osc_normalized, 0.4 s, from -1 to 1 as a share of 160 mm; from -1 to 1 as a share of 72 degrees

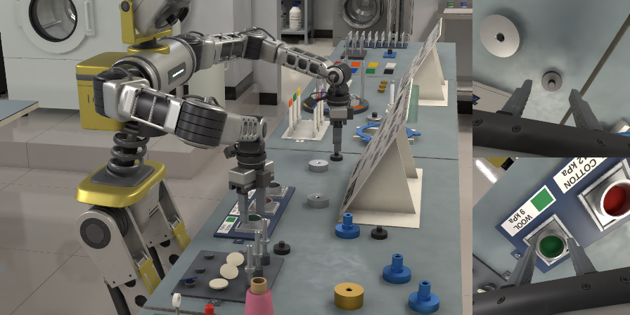R 324 -107 863, 0 0 -100, 41 91 0, 50. L 435 443 870, 0 0 -100, -21 98 0, 60. Base. Camera 768 -1701 1567, -27 91 -32, 96 28 -2

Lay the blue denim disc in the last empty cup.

[-0.005, -0.032, 0.085, -0.008, 0.000, -0.007, 0.09, 0.000, 0.000, 0.000, 0.000, 0.000, 0.000, -0.09, 0.000, 0.000, 0.000]
